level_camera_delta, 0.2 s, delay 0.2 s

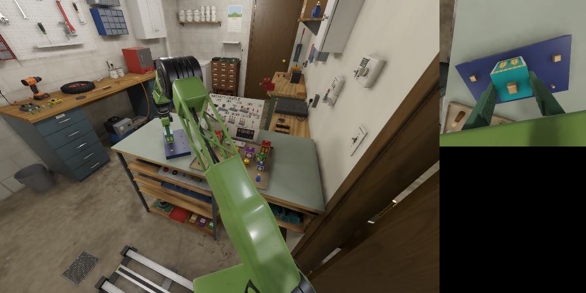R -348 592 902, 0 100 0, -33 0 94, 57. Base. Head -14 38. Camera 691, 0 61 79, 100 0 0

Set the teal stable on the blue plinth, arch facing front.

R500514500500500500490 B500500500 E500500
